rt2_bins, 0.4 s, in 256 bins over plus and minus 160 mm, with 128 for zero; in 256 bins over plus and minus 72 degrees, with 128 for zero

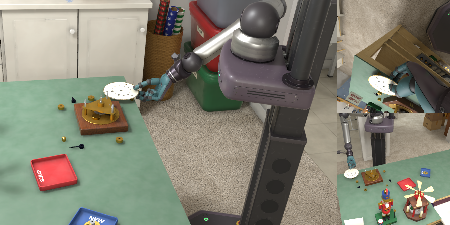R 432 -216 19, 95 32 -5, -5 -2 -100, 5, tips 15 38 124, 25 58 125, 6 58 125, -10 42 57, -22 42 52. Base. Camera 260 1416 977, 2 -84 -54, -99 -9 11

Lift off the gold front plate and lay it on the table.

0 125 127 128 128 128 128 210 128 128 128 126 127 129 128 128 128 128 127 133 129 127 133 128 128 128
